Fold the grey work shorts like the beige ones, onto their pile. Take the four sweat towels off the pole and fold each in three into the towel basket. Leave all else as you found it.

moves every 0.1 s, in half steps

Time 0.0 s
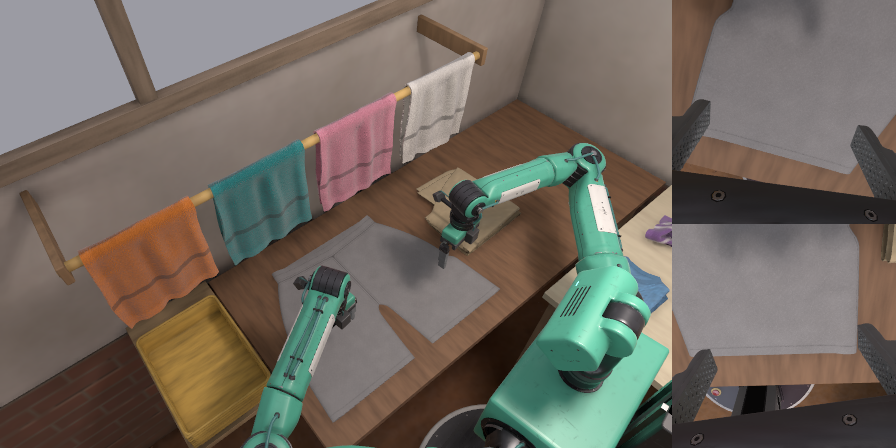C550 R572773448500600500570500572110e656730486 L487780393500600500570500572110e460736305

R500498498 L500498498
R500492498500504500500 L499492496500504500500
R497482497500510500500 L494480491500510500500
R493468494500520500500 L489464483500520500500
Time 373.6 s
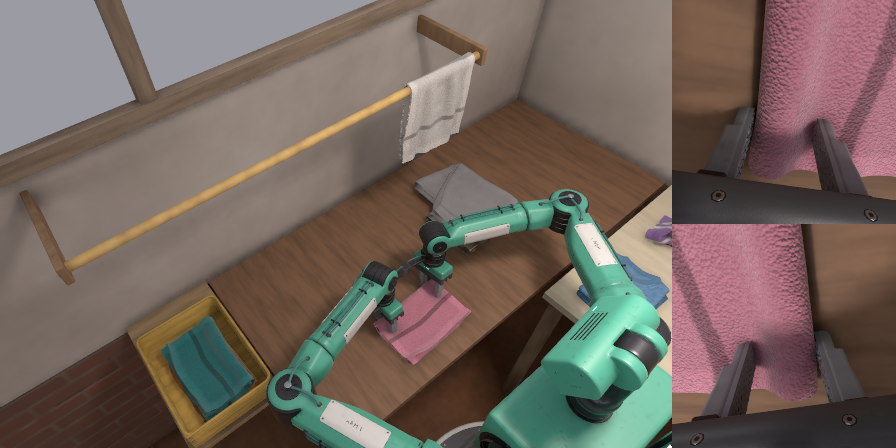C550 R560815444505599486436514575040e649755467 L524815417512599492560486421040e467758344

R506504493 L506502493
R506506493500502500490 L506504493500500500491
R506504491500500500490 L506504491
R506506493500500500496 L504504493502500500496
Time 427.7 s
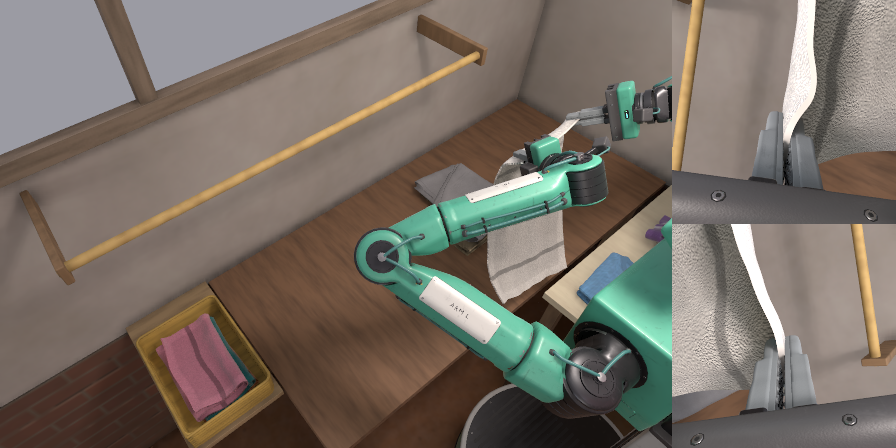C550 R623676466422549539468415541003e736687491 L591680444481549585532585458003e515680378

hold
hold
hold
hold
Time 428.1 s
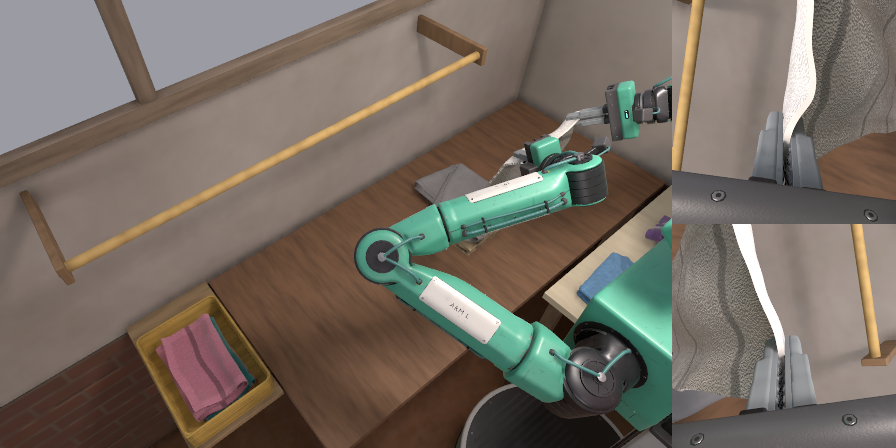C550 R623676466422549539468415541003e736687491 L591680444481549585532585458003e515680378

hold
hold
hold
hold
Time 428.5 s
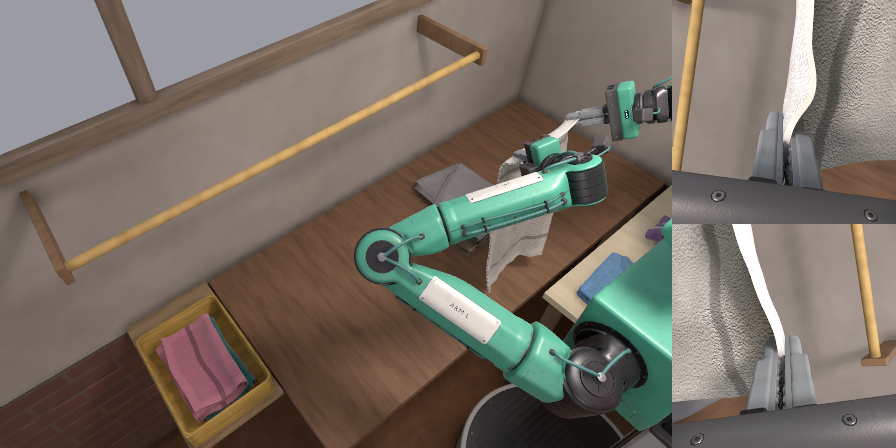C550 R623676466422549539468415541003e736687491 L591680444481549585532585458003e515680378

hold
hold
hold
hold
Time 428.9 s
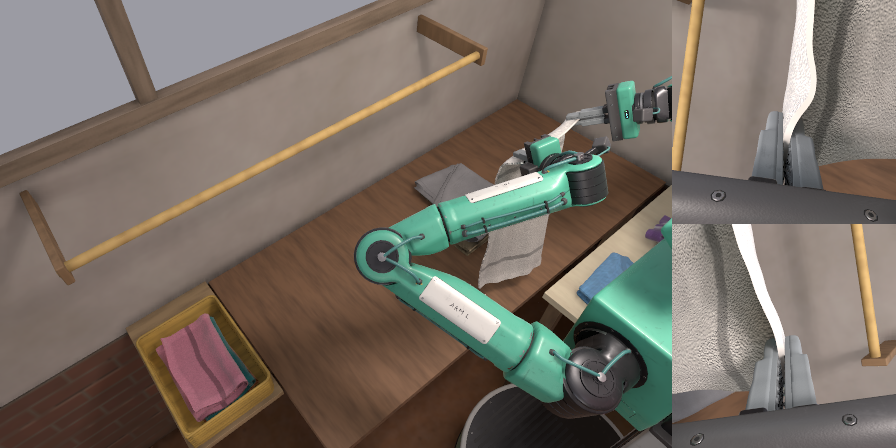C550 R623676466422549539468415541003e736687491 L591680444481549585532585458003e515680378

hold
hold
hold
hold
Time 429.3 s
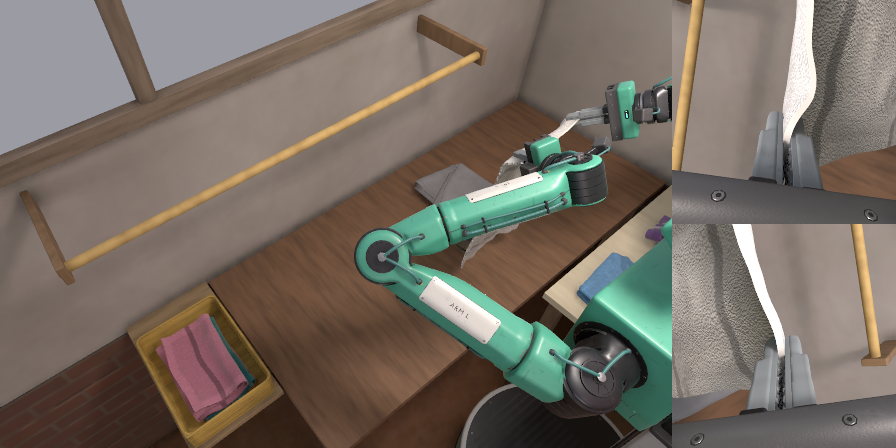C550 R623676466422549539468415541003e736687491 L591680444481549585532585458003e515680378

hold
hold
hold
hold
